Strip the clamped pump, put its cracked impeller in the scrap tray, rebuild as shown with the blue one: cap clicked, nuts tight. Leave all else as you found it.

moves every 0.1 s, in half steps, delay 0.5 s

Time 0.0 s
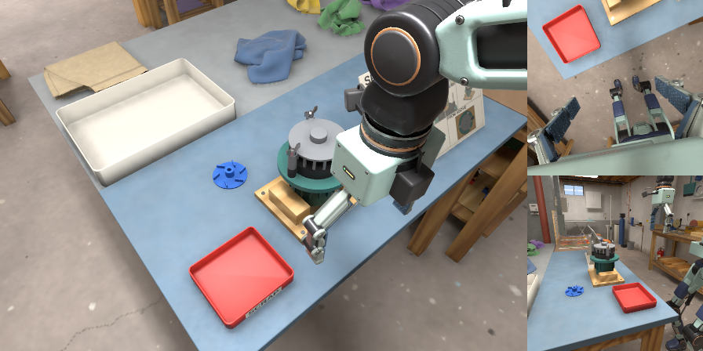C550 R532604317501600499587500550138e582500253

hold
B504500500
B515500500
B530500500
B543500500
B552500500
B558499500
B559499500
B555500500
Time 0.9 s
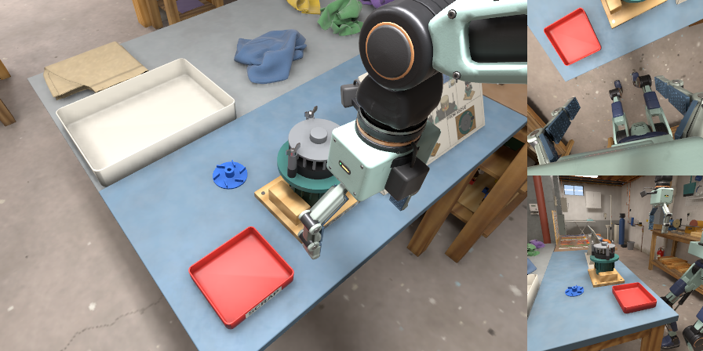C550 R530604320500600500587500550138e581500255

B548500500
B538500500
B525500500
B511500500
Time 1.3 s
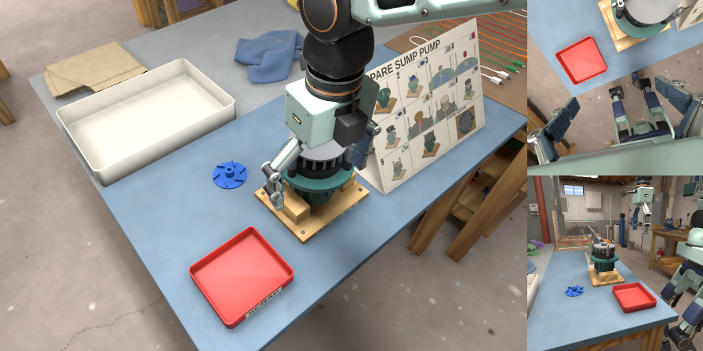C550 R517604344501600499587500550138e567500280

hold
hold
hold
hold
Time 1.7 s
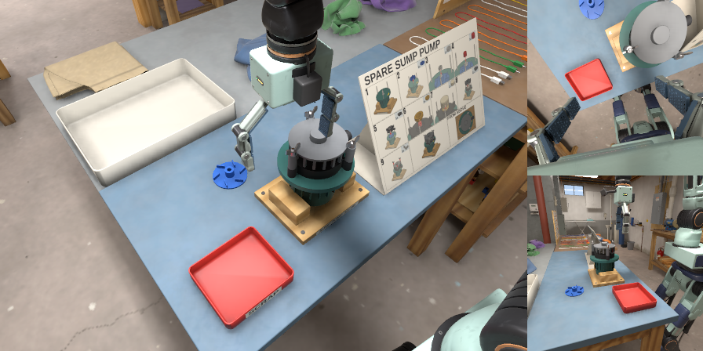C550 R509604359501600499587500550138e559500293

hold
hold
R498506514500496500460
R495512531502490499460
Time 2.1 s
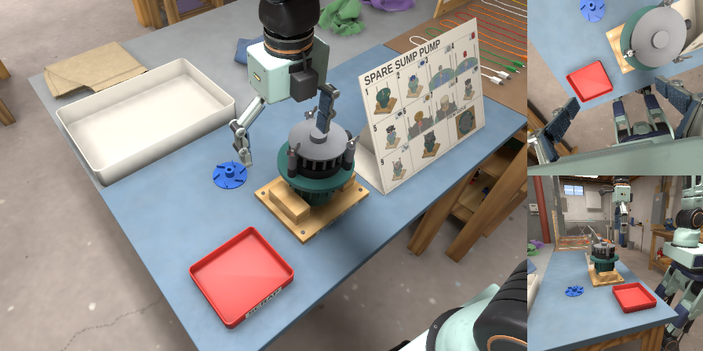C550 R508604359501600499587500550138e558500295

R493520548502488499460
R489526559501490502460
R491528558501490502460
R494526550502490499460
R496524533502490499460
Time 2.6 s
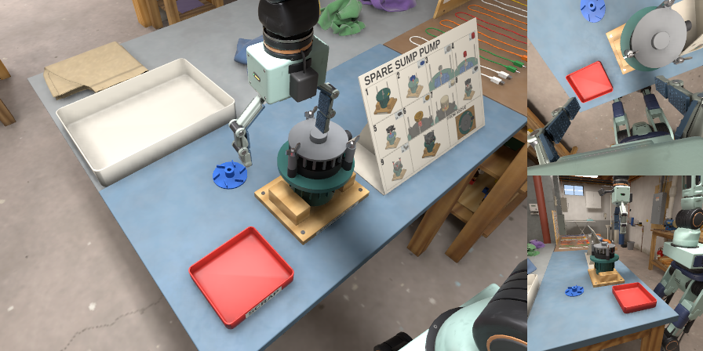C550 R508604360501600500586500551137e557501296

R498520519500492500460
R499510507501496502460
R498502501503498501460
R499500498502500499470
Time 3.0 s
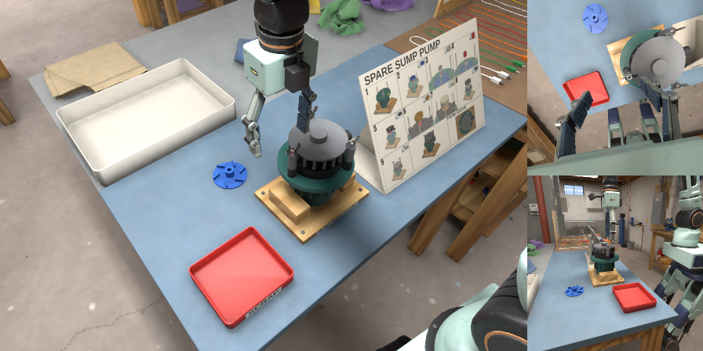C550 R506610372500600500581500558087e551504305

R500500500500500500500
hold
hold
hold
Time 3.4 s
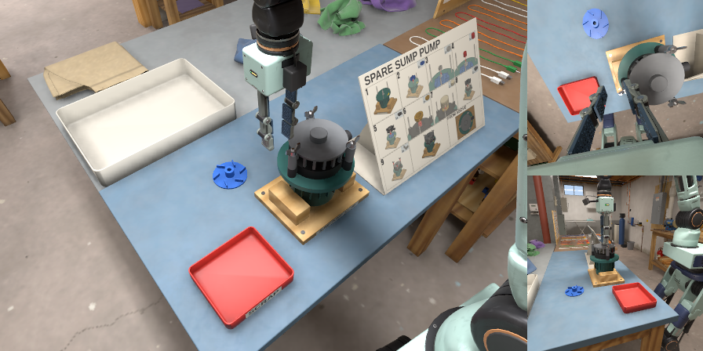C550 R505614377501600500578500563029e548506310

hold
R502526499
R504546494
R511534481498500501500
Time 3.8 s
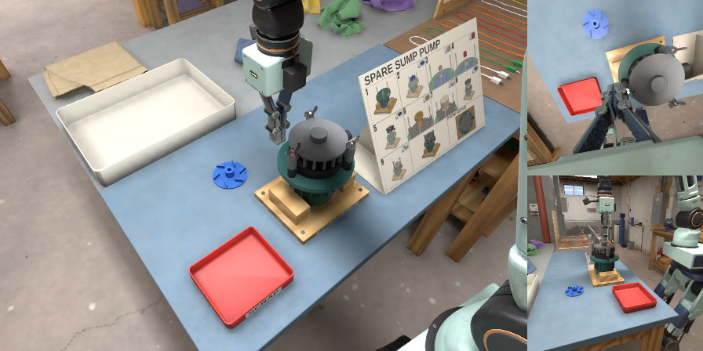C550 R505614377501600500578499563000e548506310

R520510468
R529498463
R537500462
R539500489
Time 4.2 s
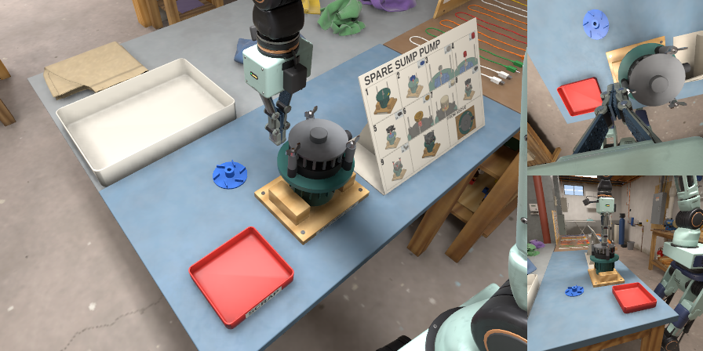C550 R506618377501600500578499563000e547507311

R541500515
R539500530
R535500539
R510500542
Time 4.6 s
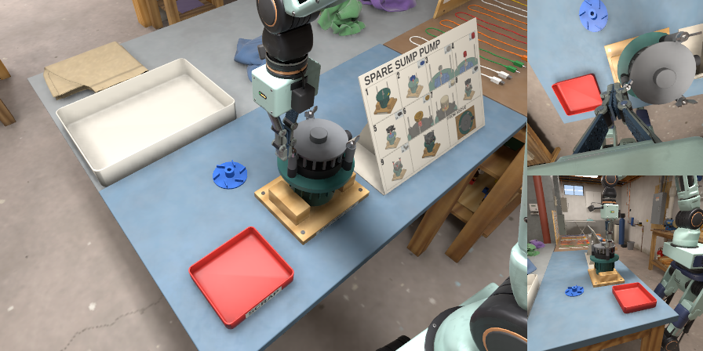C550 R510620371500600500577500563000e552504306

R486500540
R472500538502500499500
R465500533
R459500507
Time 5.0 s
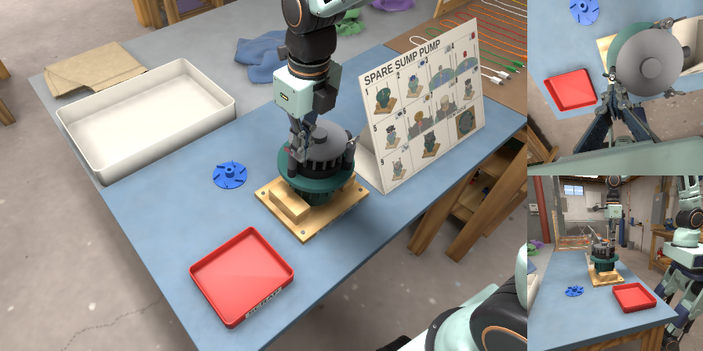C550 R519620374500600500578500563000e553504308

R458500483
R460500469
R463500462
R488500459
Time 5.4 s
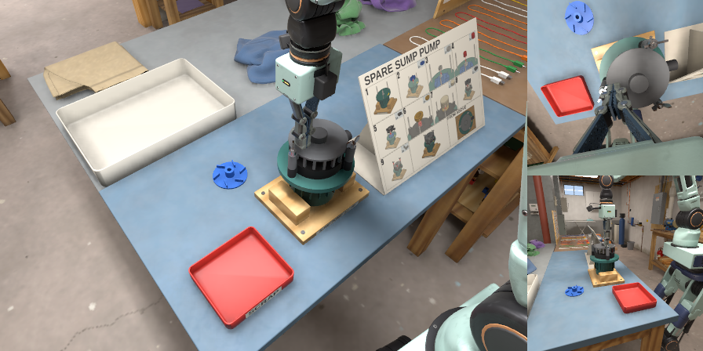C550 R516620382500600500577500563000e549507314

R515500459
R531500463
R535500467
R538500492
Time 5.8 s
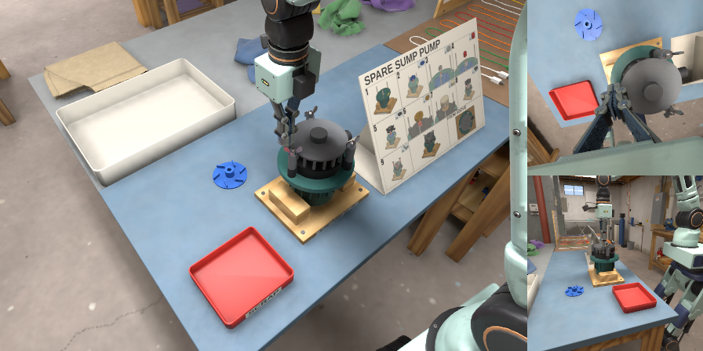C550 R508620380500600500578500563000e547508313

R543500514
R542500531
R534500537
R509500540
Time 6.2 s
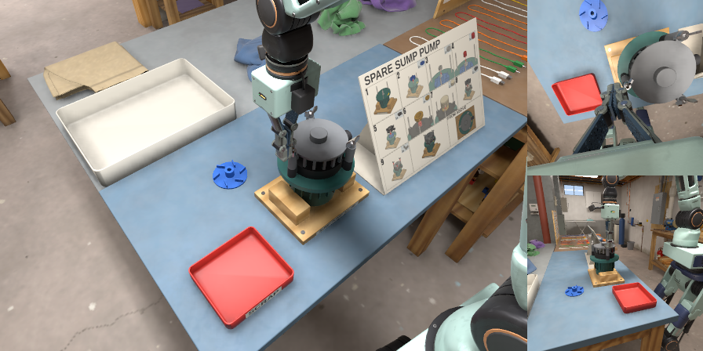C550 R509620371500600500577500563000e550505307

R485502541
R472500538
R465500533
R460500509
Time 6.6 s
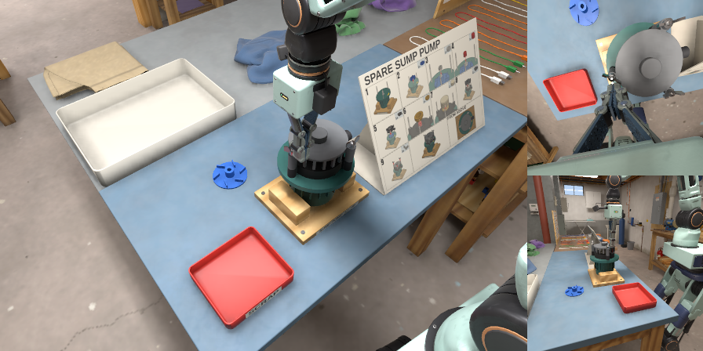C550 R518620373500600500577500563000e553504307

R457502486
R458502469
R463500462
R491500460
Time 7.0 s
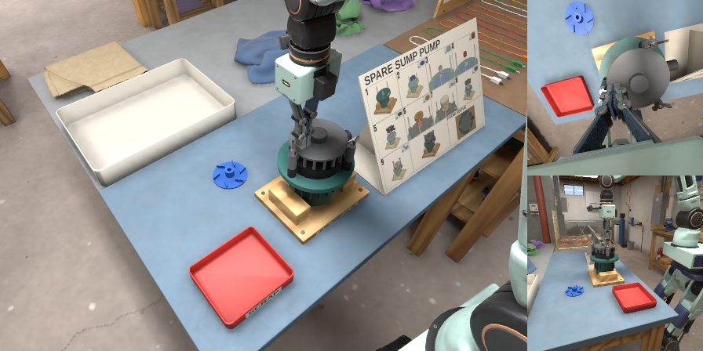C550 R517620381500600500577500563000e551507313

R516500461
R530500461
R534500465
R540500491
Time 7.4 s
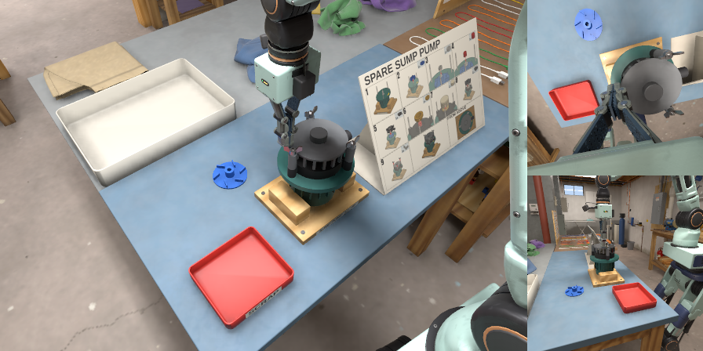C550 R508620380500600500578500563000e547508313

R545502514
R542502531
R535500539
R509498540
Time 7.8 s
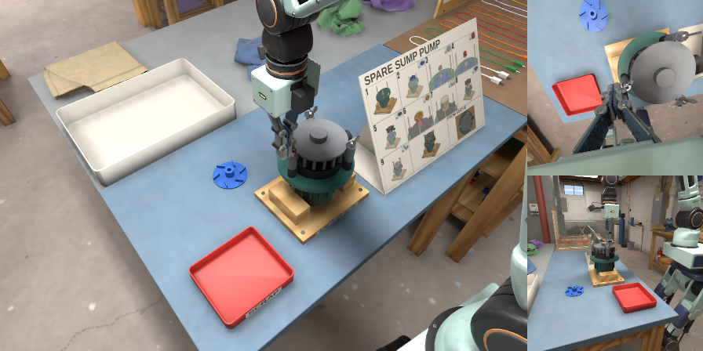C550 R509620371500600500577500563000e550505307

R485500541
R470500539
R465500533
R462502508
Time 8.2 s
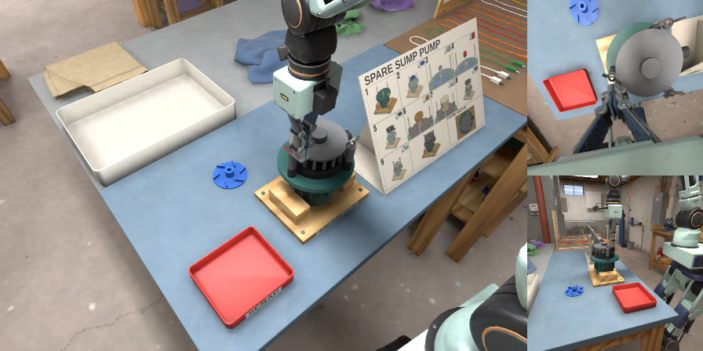C550 R519620374500600500577500563000e553504308

R457502486
R459502471
R463500462
R490500458
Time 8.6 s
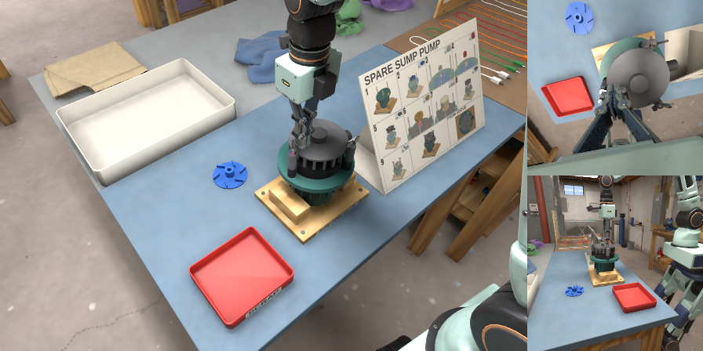C550 R517620381500600500577500563000e550507313

R515500459
R530500461
R531496469
R521478483
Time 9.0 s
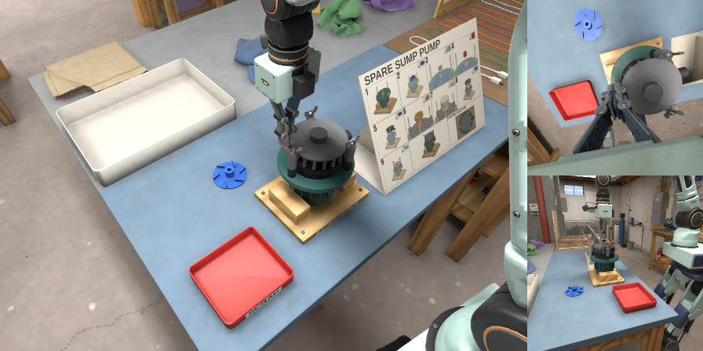C550 R508620380501600500578500563000e547508313

R508464498
R503474528
R507494550499500498534
R506502539
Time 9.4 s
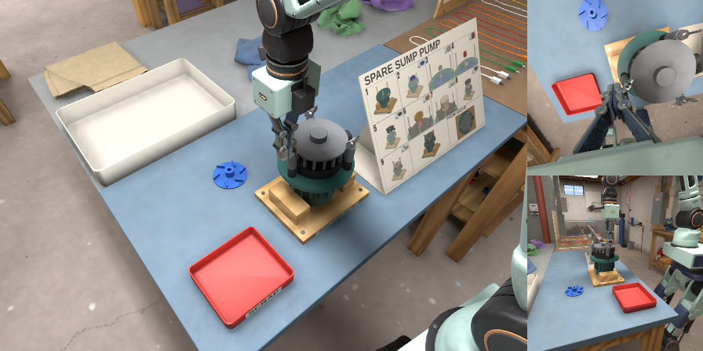C550 R509620371500600500577500563000e550505307

hold
R499498498501500502500
hold
hold
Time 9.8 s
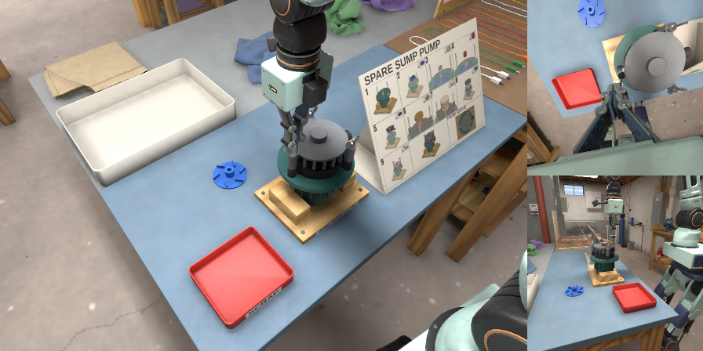C550 R512615371500600501577500563000e553503305

hold
hold
hold
R500514500
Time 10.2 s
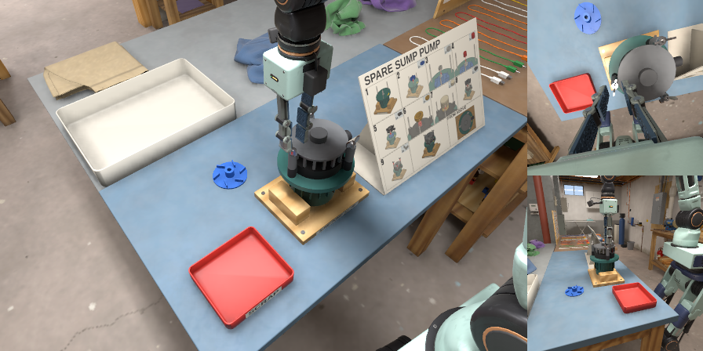C550 R513615376500600500578500563034e552505308

R500526500500502500500
R498526501
R500520500500502500500
hold
hold
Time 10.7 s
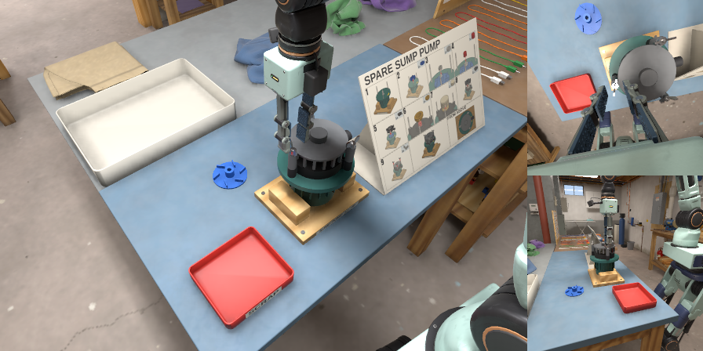C550 R513615376500600500578500563034e552505308

R500500500
R500500500500500500475
hold
hold
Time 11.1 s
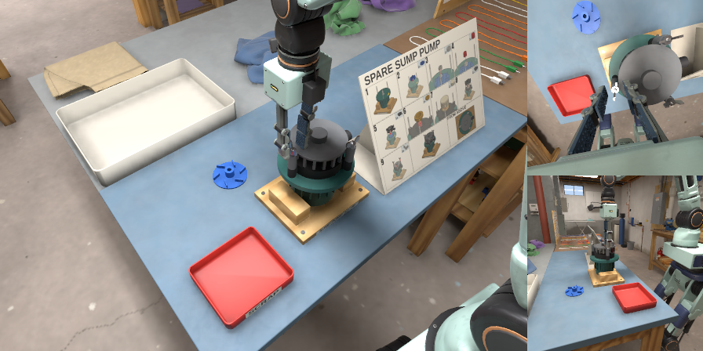C550 R513620376500600500578500562034e550506310

hold
hold
hold
R499498498500500500496
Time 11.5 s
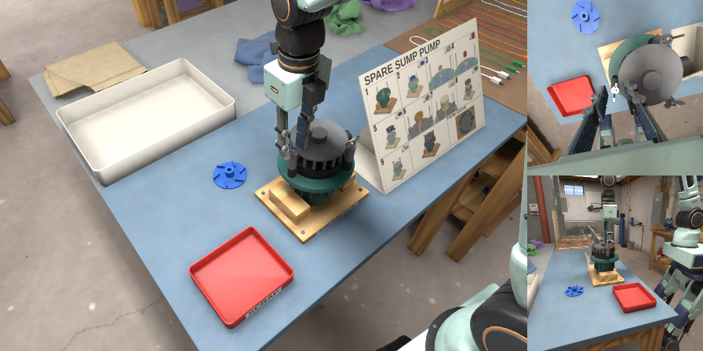C550 R513621376500600500578500562028e550506310

R499494498
R500494500
hold
hold
hold
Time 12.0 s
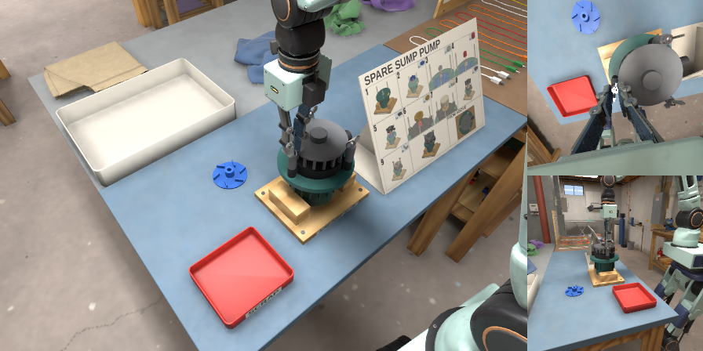C550 R513620376500600500578500562012e550506310

hold
R500482500
R497464499500504500500
R484462499500522500500
R465474502500542500500
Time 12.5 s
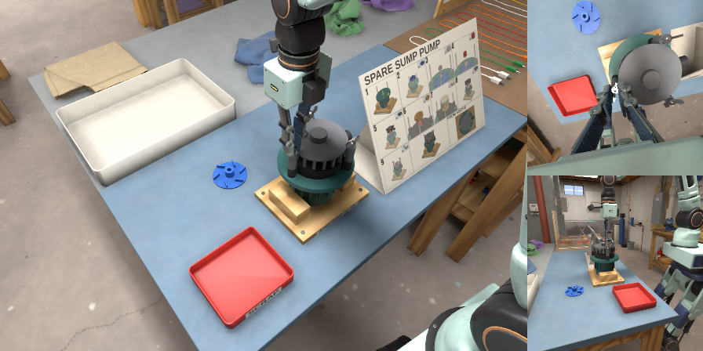C550 R513620376500600500578500562012e551505310

R438500502497552499500
R420528502498552501500
R419556502500554500500
R430576503501554502500
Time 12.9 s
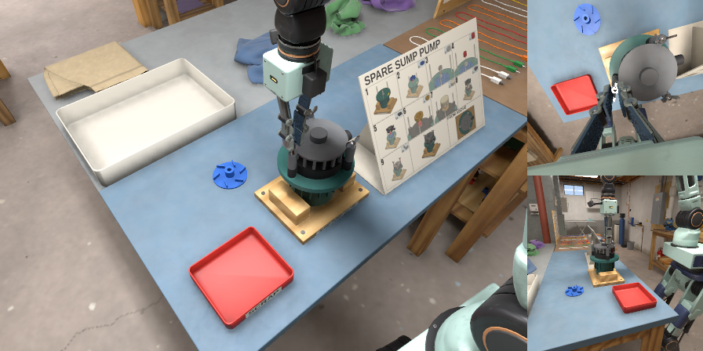C550 R512615376500600500581500559012e552505308

R445590503501554502500
R458598501501556502500
R469604500501554502500
R479604502501554502500
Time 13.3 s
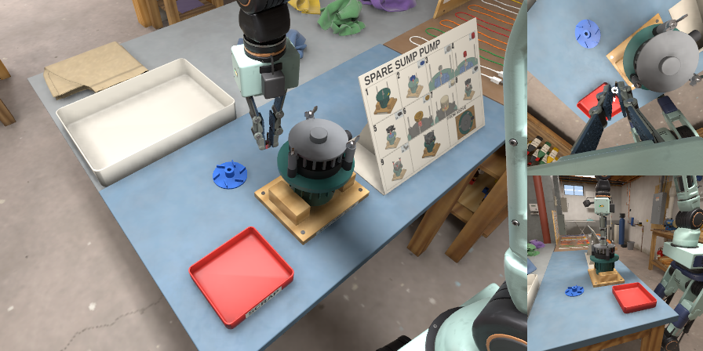C550 R498617376501600499597500524012e545507311

R485606501501554502500e443550520
R489604501503554501500
R496592500503554501500
R498578501501550502500
